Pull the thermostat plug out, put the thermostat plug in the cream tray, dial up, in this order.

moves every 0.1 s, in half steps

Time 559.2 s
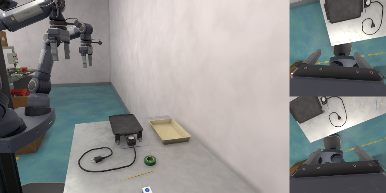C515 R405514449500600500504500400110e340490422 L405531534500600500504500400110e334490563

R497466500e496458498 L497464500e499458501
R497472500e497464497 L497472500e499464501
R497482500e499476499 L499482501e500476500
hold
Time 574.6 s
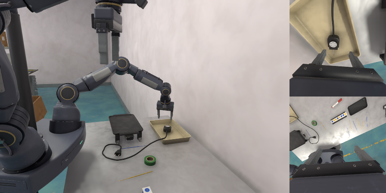C515 R477509373500600500494500400110e408483353 L537617530506596526403500522076e463526512

L455446481
L473470489
L489488497
hold
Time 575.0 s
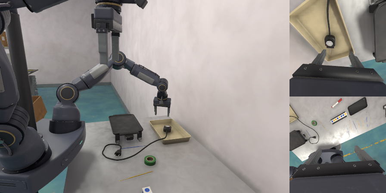C515 R477509373500600500494500400110e408483353 L531610528506596526403500522076e458518512

hold
hold
hold
hold
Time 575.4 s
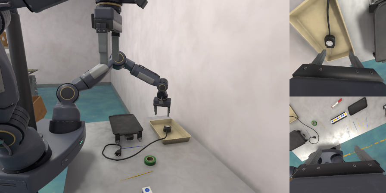C515 R477509373500600500494500400110e408483353 L531610528506597525403500522076e458518512

L497498500
hold
hold
